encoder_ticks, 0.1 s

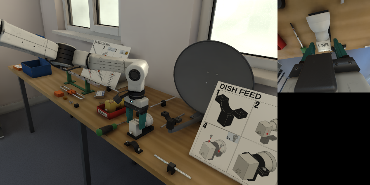R joints -6 62 84 73 -61 -88 -59, 765 -315 63, 0 0 -100, -13 -99 0, 64. Torso joints 390. Base. Camera 169 -772 526, 74 55 -39, 61 -79 2
1979,2752,2999,2881,1349,1052,1378,64,390,0,0,2048

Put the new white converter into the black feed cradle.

1981,2745,3017,2863,1351,1080,1384,64,391,0,0,2048
